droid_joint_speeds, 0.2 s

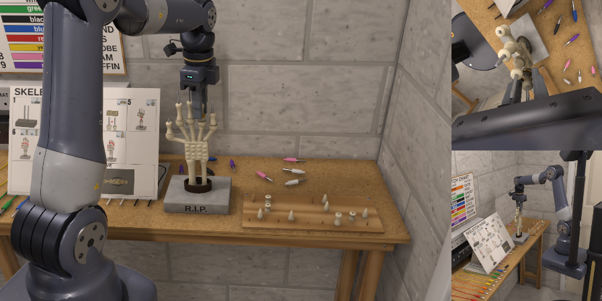R joints 8 25 77 1 78 -98, 509 -60 261, 0 1 -100, 100 0 0, 20. Torso joints 508. Base. Camera -329 -404 674, 82 28 -50, 31 -95 -1

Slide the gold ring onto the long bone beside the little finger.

[0.02, 0.01, 0.00, 0.00, -0.02, -0.02, 1.00, 0.000, 0.000, 0.000, 0.00]
